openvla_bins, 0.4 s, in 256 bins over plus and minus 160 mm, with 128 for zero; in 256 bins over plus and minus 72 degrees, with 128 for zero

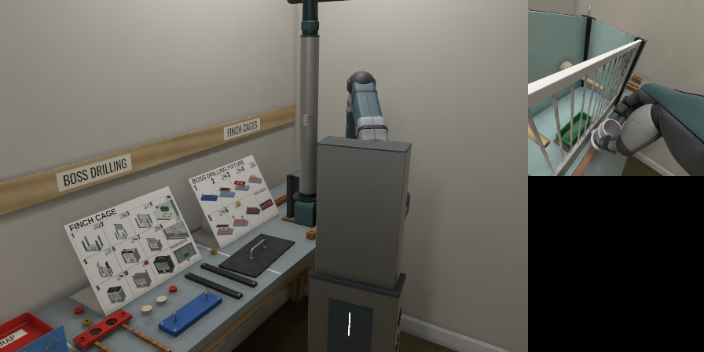R 332 95 1939, -33 82 46, 49 -27 83, 28, tips 15 24 125, 21 67 125, 5 68 125. Base. Camera 798, -2 -95 -31

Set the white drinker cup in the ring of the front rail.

125 144 134 128 127 128 35 128 128 128 128 128 128 128 128 128 128 128 128
